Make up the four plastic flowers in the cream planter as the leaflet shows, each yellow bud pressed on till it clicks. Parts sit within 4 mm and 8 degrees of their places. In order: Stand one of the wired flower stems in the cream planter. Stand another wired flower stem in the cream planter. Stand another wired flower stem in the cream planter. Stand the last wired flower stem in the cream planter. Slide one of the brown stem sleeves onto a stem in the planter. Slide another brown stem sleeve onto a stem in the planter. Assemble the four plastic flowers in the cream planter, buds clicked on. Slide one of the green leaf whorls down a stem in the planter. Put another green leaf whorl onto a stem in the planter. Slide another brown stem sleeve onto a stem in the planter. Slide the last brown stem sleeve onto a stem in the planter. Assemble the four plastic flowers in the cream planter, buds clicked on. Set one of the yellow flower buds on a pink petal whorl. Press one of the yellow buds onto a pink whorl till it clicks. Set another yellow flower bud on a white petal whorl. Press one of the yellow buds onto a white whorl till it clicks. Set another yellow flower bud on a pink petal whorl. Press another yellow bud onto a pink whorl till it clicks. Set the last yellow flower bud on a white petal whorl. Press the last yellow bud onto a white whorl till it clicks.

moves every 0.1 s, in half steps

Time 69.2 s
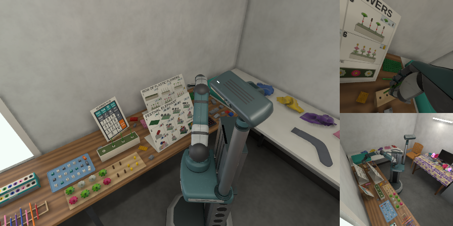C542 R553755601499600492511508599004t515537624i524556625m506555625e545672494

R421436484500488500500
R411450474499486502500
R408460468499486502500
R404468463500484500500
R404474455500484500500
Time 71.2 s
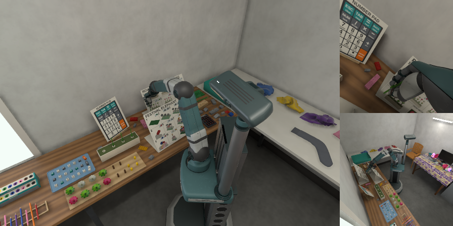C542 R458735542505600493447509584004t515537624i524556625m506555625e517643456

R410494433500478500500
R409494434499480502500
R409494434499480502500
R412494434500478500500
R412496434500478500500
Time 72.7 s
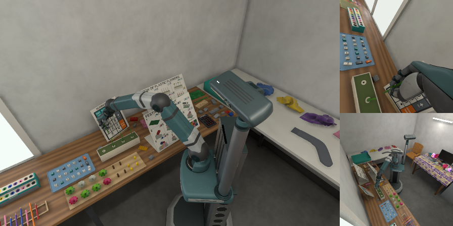C542 R389740489509600496410509542004t515537624i524556625m506555625e488653447

R444556430501486503500
R456562440499488502500
R470564452500492500500
R481556467500494500500
R491542484
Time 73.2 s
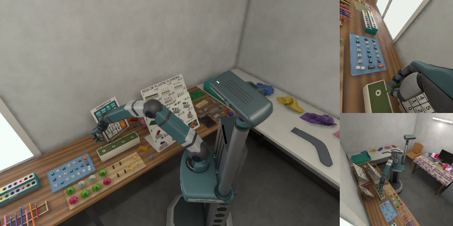C542 R380755477509600497407509534004t515537624i524556625m506555625e478660445

R497526493
R499514497
R499504497
hold
R500500500
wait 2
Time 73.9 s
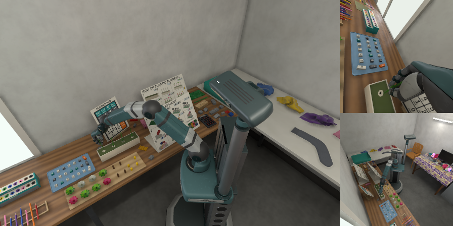C542 R380758476509600497406509534004t515537624i524556625m506555625e477662445

hold
R497508501
R494516501t500508498
R496522499500500500500
R498524499
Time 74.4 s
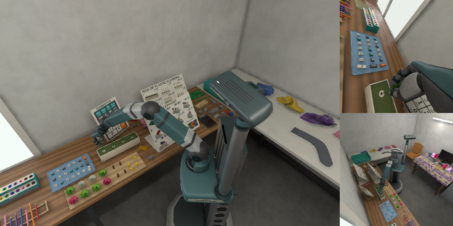C542 R379762476509600497406509534004t515537624i524556625m506555625e475664445

R500522500
R500520500
R502522501
R504522501
R504524501
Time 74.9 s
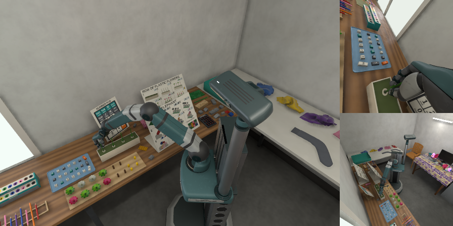C542 R379768476508600497406509534004t515537624i524556625m506555625e473666446

R504526501
R504526501
R502524501
R502518501
R500512500
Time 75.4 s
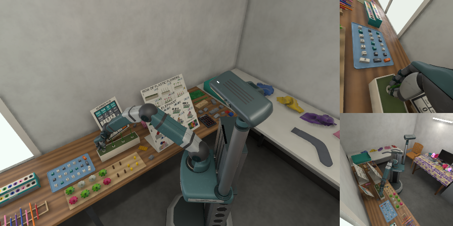C542 R380774477509600497406509534004t515537624i524555625m506555625e472668447

R500506500
R500502500
hold
hold
Rt500504499i499498500m500497499
R500496500t500501500i500499500m500499500
